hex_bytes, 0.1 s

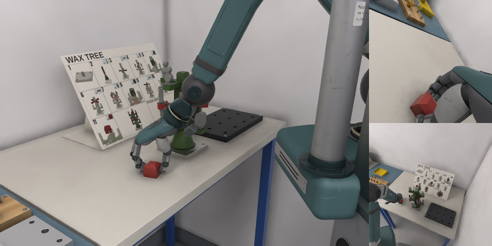R -79 397 780, 1 99 11, -99 0 13, 35, tips 15 22 124, 21 72 125, 4 71 125. Base. Camera 1220, 0 34 94, 100 -1 0

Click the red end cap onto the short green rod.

800800800800800800A718007EA80080781280280680C803800800800
